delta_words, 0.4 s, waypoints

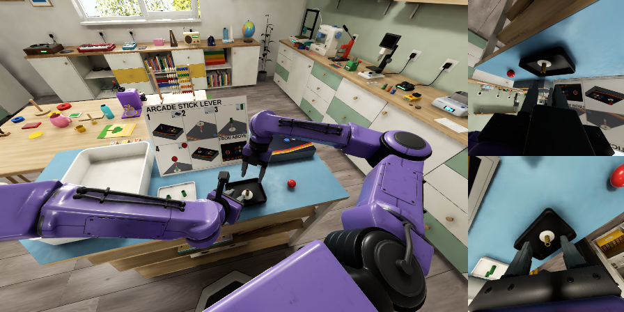R 70 491 354, -11 96 -25, 91 0 -41, 57. L 7 472 255, 36 67 65, -87 -1 50, 30. Head -26 47. Camera 575, 0 73 68, 100 0 0

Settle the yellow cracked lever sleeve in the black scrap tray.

R right 1 down 1 tipaway 0 L right 32 down 48 away 26 tipaway 5 ccw 6 tipright 3 E500500
